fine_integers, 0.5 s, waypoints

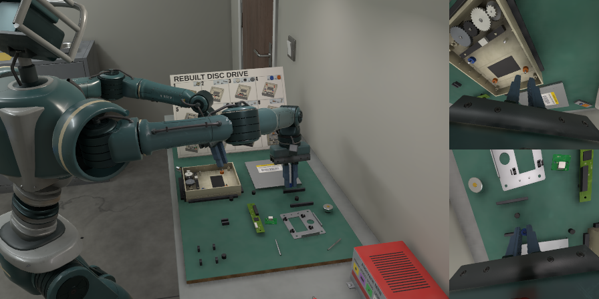R 553 -400 55, -11 -14 -98, -80 60 1, 11. L 504 -168 71, 5 -31 -95, 99 17 0, 16. Base. Camera -399 -990 762, 66 59 -47, 65 -76 -3
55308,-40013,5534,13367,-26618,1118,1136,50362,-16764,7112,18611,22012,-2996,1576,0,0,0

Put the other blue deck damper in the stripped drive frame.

51903,-30702,7254,19682,-22602,1698,739,53018,-4662,15052,18584,22130,-2880,2029,9,9,-4
